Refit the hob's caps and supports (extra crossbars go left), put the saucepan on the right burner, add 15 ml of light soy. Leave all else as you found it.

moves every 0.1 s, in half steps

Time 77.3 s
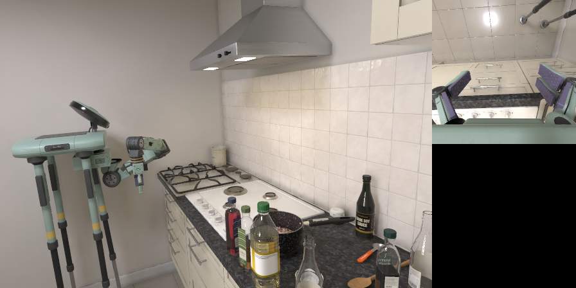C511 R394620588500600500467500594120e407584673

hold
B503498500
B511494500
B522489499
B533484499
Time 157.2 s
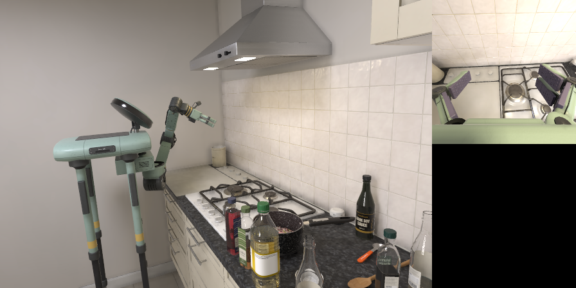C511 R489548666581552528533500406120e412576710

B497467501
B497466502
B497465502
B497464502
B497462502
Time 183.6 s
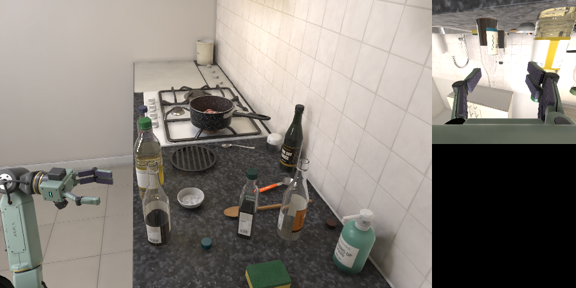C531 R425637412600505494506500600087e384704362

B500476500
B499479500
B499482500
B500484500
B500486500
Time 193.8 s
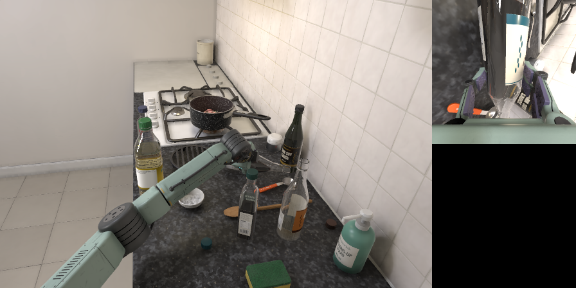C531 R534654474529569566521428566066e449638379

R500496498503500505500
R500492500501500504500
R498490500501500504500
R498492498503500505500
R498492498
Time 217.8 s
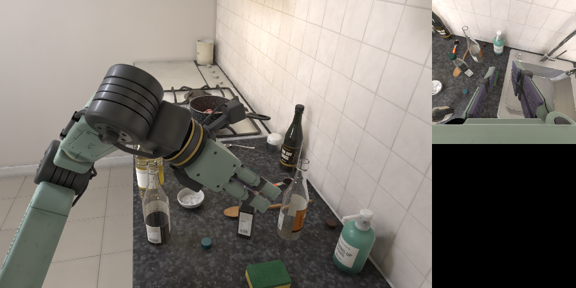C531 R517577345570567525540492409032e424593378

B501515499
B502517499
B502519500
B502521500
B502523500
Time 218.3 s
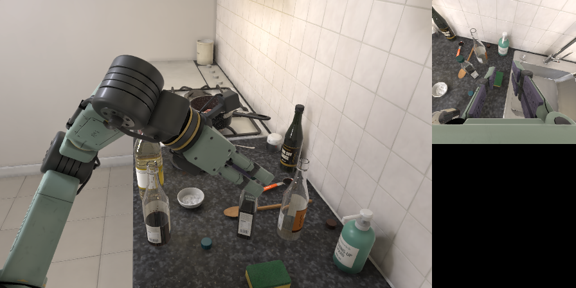C531 R516577354570567525540492409032e423593388

B502525500
B503526499
B503528499
B503529500
B503531500
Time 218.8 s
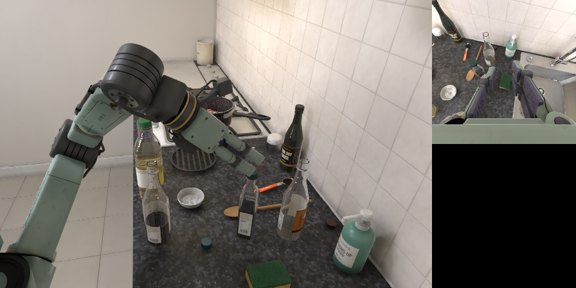C531 R514577369570567524540492409032e421593402

B503533499
B503535499
B503535499
B504536500
B504537500
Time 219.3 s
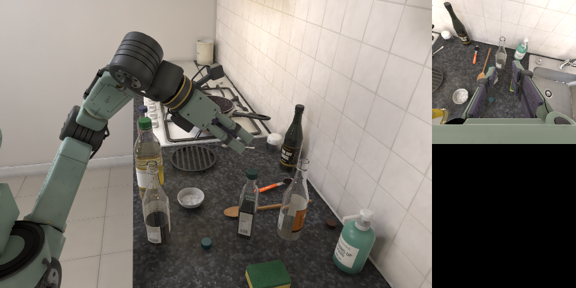C531 R511577387570567524540492409032e418593421

B504540499
B504540499
B504540499
B504542499
B504543499
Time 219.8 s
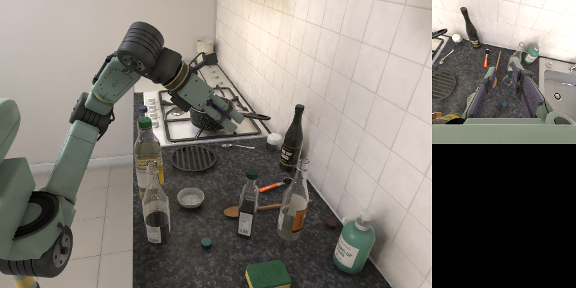C531 R508577409570567524539492408032e416593443

B504543500
B504544500
B504544499
B505545499
B505546499
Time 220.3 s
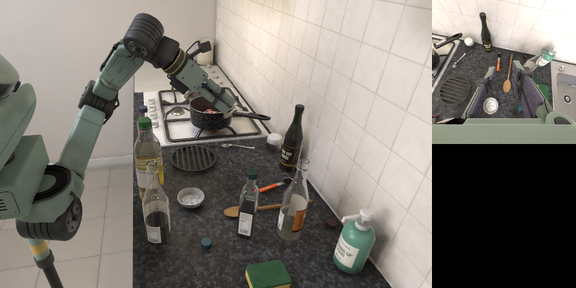C531 R505577433570567524539492408032e413593467

B505547499
B504546499
B504546500
B504545500
B505545499
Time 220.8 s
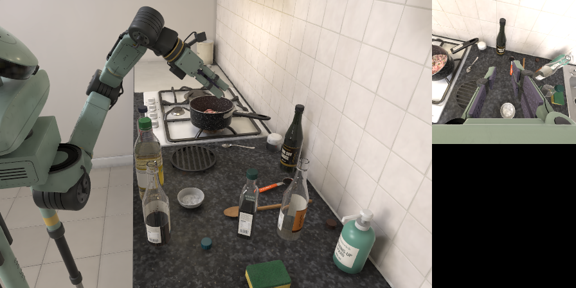C531 R501577458570567524539492408032e409593493

B505546499
B504545499
B504545499
B504544499
B505543499
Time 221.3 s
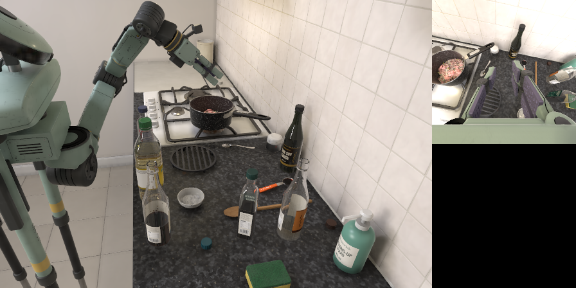C531 R498577482570567523539492408032e406593517

B505542500
B504543500
B504542499
B504541499
B504540499
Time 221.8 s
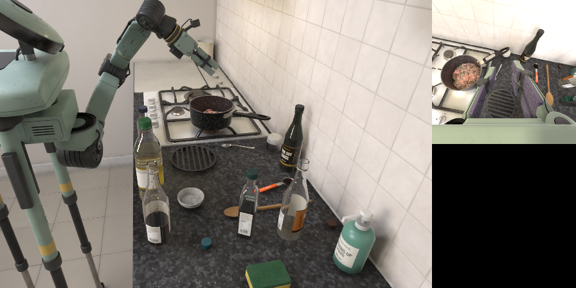C531 R496577505570567523538492408032e404593540

B503538499
B503537500
B504537500
B504535499
B503534499
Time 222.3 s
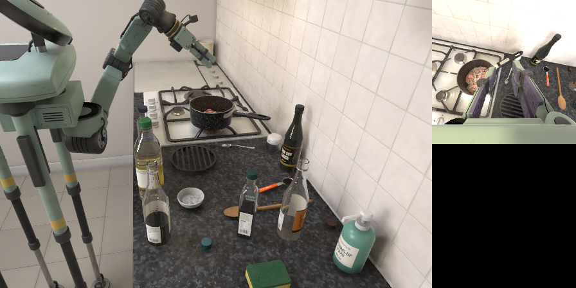C531 R493577525570567523538492408032e402593561

B503532499
B503531500
B503529500
B503527500
B503526499
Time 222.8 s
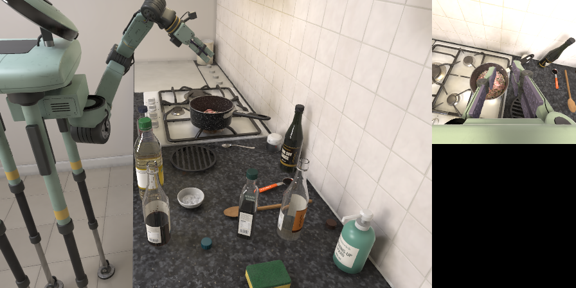C531 R491577541570567523538492408032e400593577

B502524499
B502522500
B502520500
B502518500
B501516500
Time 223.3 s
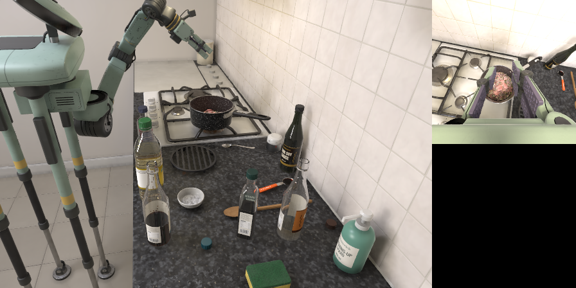C531 R490577553570567523538492408032e398593589

B501515500
B501512499
B501511499
B501509500
B501507500
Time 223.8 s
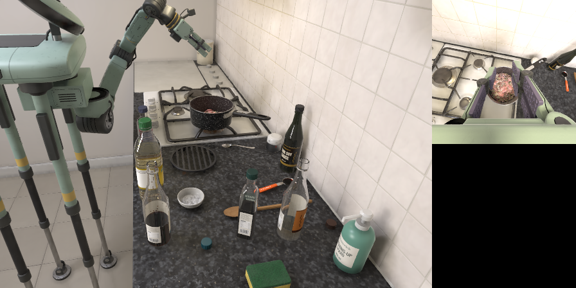C531 R489577559570567523538492408032e398593595

B501504500
hold
hold
hold
B503503500
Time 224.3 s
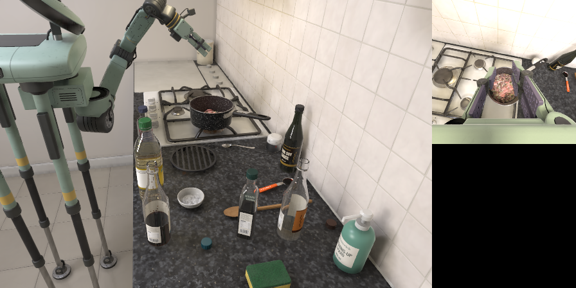C531 R489577560570567523538492408032e398593596

B512510502
B522518504
B525520504
B520516503
hold
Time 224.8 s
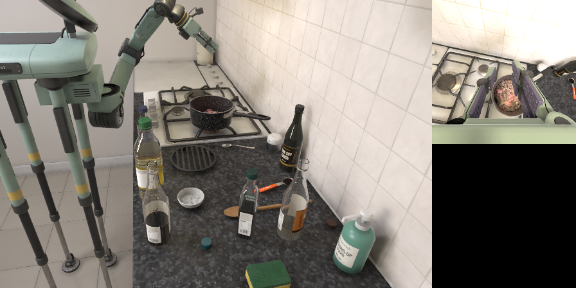C531 R497577573570568523539491408032e404593607

hold
hold
hold
hold
hold
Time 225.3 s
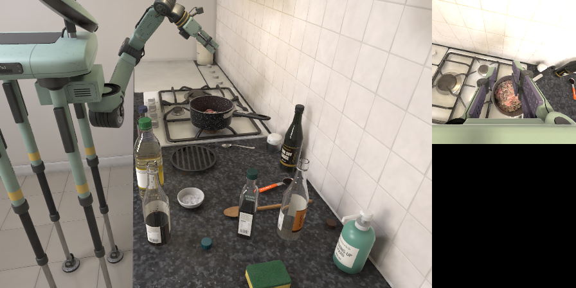C531 R497577572570567523539492408032e404593607

R503504495
R520524474500500502500
R538544449499500506500
R550556431498500508500e547484481
R551558423498500508500e552482476
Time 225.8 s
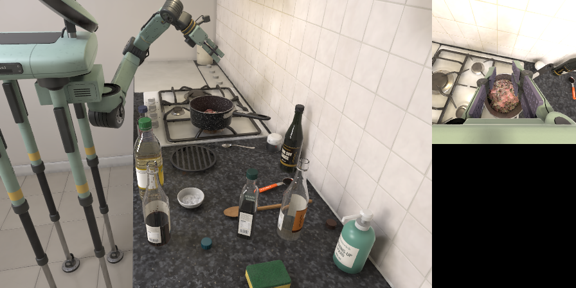C531 R504585562567570523539492408032e412591605

R550556421498500508500e563486473
R550554419498502508500e586504471
R549552414498502508500e589506466
R548550410496502507500e585500455
R545546407496500507500e593510448
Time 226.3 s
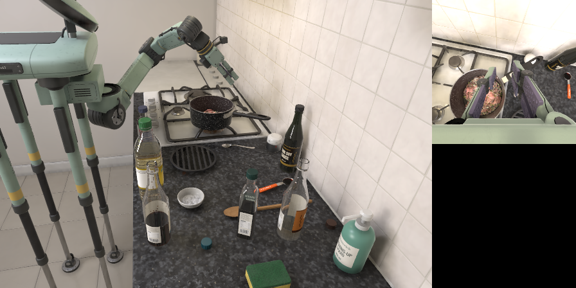C531 R518600540562575522539494408032e433590595

R543544405498500510500e592512442
R543542405498502510500e577500435
R541538403498502510500e569494429
R538534400496502509500e564496424
R536532399496500509500e560500421
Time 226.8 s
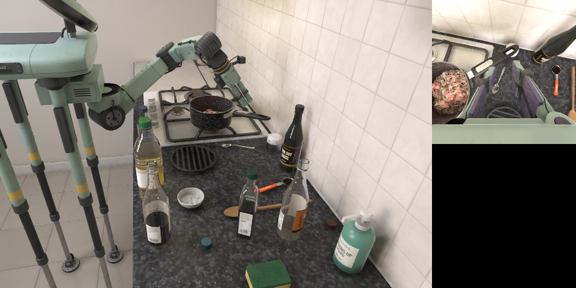C531 R529611513554582520540496408032e455590576

R535532397496500509500e557502414
R533532397496502509500e554506411
R532532398496502509500e548512410
R530534400496502511500e545516407
R528536400496502511500e539520406
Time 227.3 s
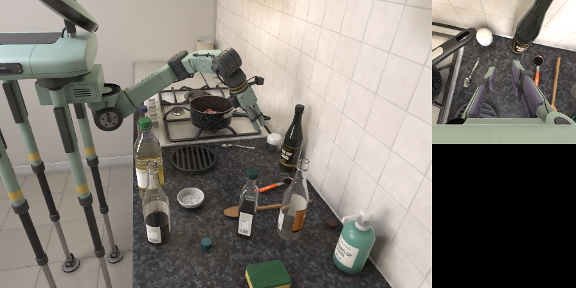C531 R538620485545588517540498408032e470593551

R528540400496502511500e536526399
R527548404495502513500e529532402
R528556408495502513500e523536403
R526566420495502513500e519540414
R523570433495502513500
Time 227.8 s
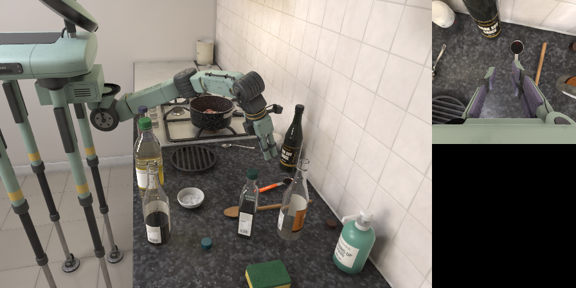C531 R546634460533593514539500408032e477602524

R521562451496500509500
R515548470497500505500
R507528487
hold
hold
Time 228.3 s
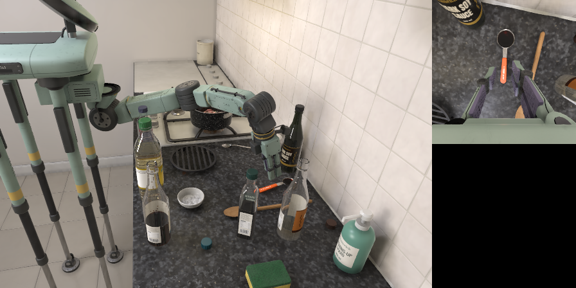C531 R549645452527595512539500408032e479608515

hold
R502532498
R500562498500502502500
R500566498e509528514
R500550500e505518513
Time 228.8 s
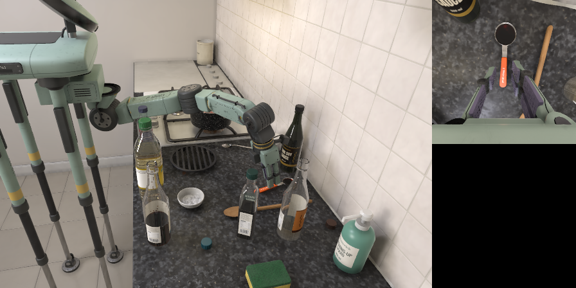C531 R549655452527596512538500408032e481613517

R500536500
R500528500
R500516500
R500504500
hold
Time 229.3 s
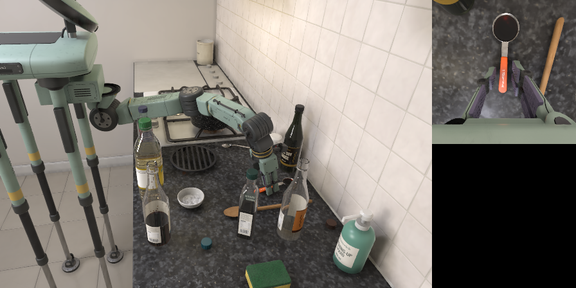C531 R549661452527596511538500408032e481616518

R500500500500500500486
hold
hold
hold
R500500500500500500497
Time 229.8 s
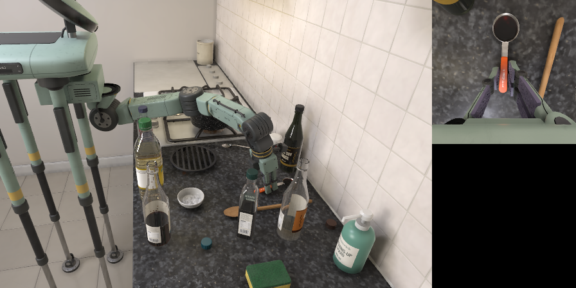C531 R549661452527596511538500408018e481616518

hold
R500500500500500500494
hold
R500500500500500500494
hold
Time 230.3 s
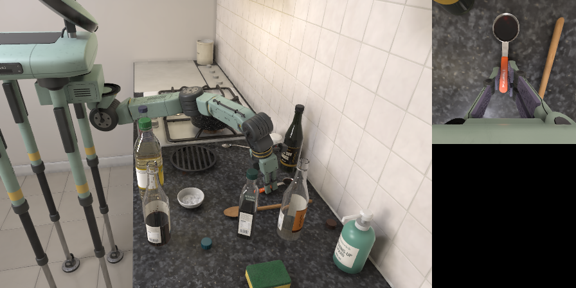C531 R549661452527596512538500408015e481616518

hold
hold
hold
R500498500
R500494500
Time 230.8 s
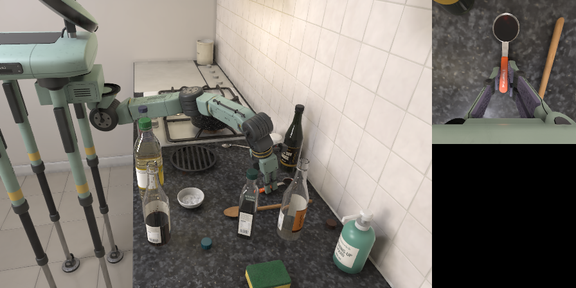C531 R549661452527596512538500408014e481616518

R500488500498500498500
R500480500
R498468502498500500500
R495458505496498499500
R491452512497496497500
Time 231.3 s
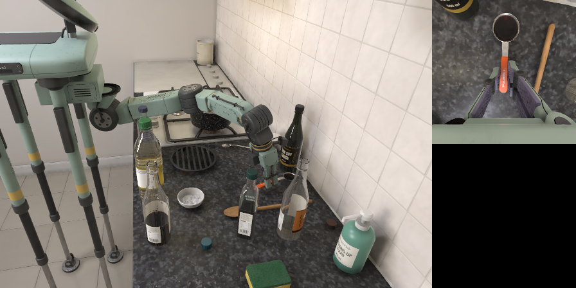C531 R548654452528595510539498408014e481613520

R488446520498494498500e491468521
R479442530500492500500e491464525
R471444539502490502500e491466531
R467450550503488503500e489468541
R463454559503490503500
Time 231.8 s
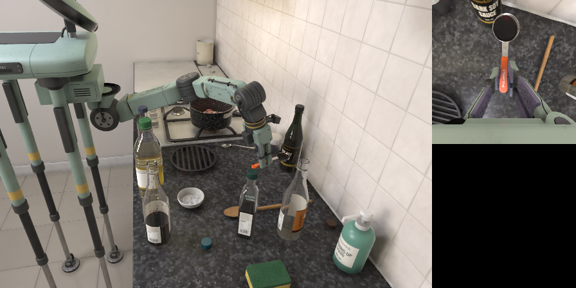C531 R542639461528595512546498411014e478604528

R459458565503490503500
R457464568503490503500
R455470568502492502500e481478568
R452472571502492502500e476478573
R450474571502492502500e477484571
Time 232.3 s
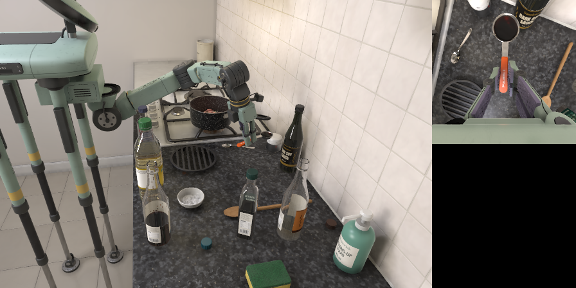C531 R530630480526595516553499415014e474598547

R450478571500494502500e474488572
R452482571500494502500e471490569
R450484571502494502500e467492567
R450486571502494502500e465494566
R448488571502494502500e463498568
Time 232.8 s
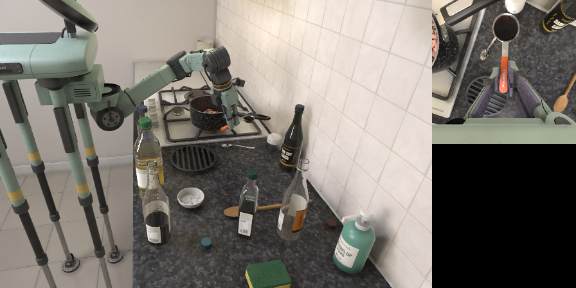C531 R516625499525595517558499418014e465595566

R446492570500494502500e461502565
R448494571500494502500e457504564
R446494572502494502500e455508564
R446494570502494502500e452504559
R449498567502496502500e435486556
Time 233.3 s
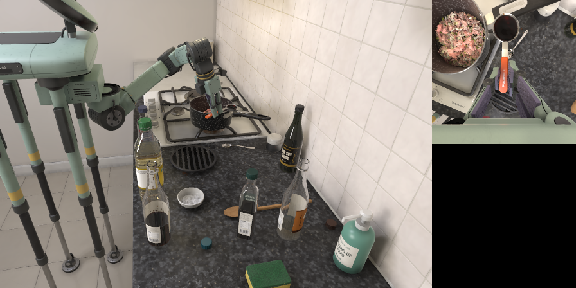C531 R501623518524595518562500421014e453596584

R447500566503496505500e429484554
R450500561e443500547
R456502554502496502500e450508542
R463502547e445498535
R466502542e441486528
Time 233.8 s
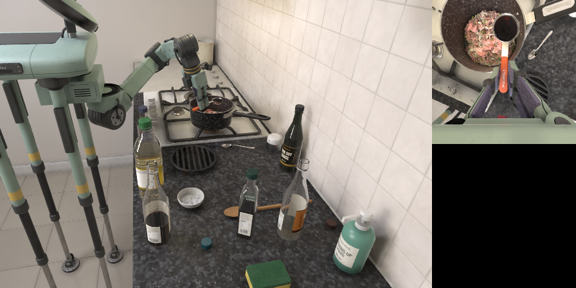C531 R488623534522595520564502423014e435595597

R472502535500498502500e450492524
R478502526
R486500517500498500500
R489500512
R494500507498498498500
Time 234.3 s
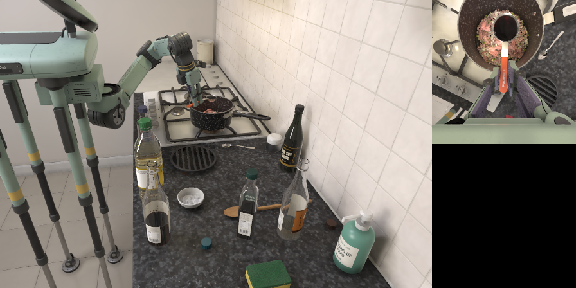C531 R482623540521595521565502424014e427595602

R497500503
hold
hold
hold
hold
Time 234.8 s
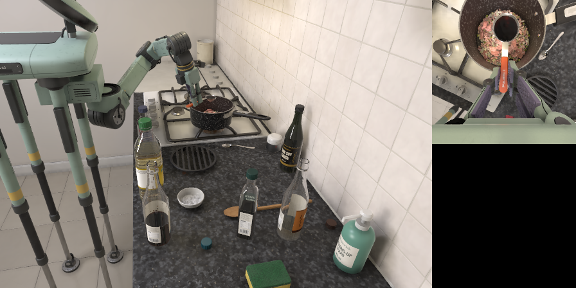C531 R482623541522595520566501424014e426596602

hold
R504488499488498508500
R506476499476494515500
R508470502469492520500
R510468502469492522500e508510502
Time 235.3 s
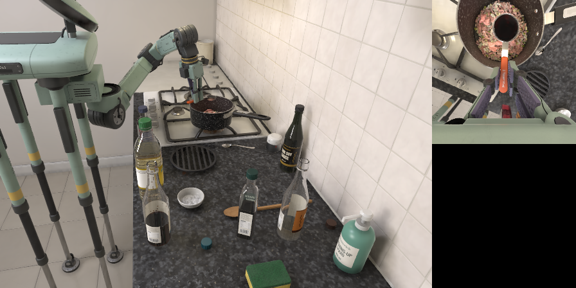C531 R483619541512599505568496427014e428599603

R513468505467490521500e492492500
R515468507465490521500e489494502
R514468511465490521500e501510504
R515470514465490521500e511522504
R515472514463490519500e515528507
